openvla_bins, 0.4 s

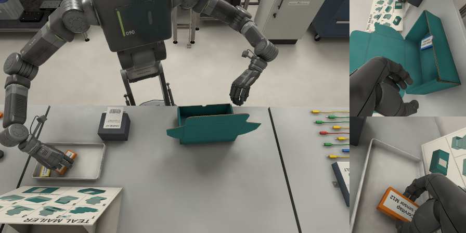R -475 193 896, 2 51 86, 90 36 -23, 39, tips 15 19 124, 24 73 125, 6 73 125, -10 41 58, -21 40 52. L 287 -73 913, 11 86 51, 91 -29 29, 30, tips 15 -24 124, 21 -69 125, 4 -69 126, -12 -69 122, -28 -71 109. Base. Camera 1740, -2 -51 -86

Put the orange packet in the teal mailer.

149 93 88 128 128 128 65 128 128 128 128 128 128 128 128 128 127 130 127 127 129 127 128 128 128 128 128 128 77 128 128 128 128 128 128 128 128 128 128 128 128 128 128 128 128 128 128
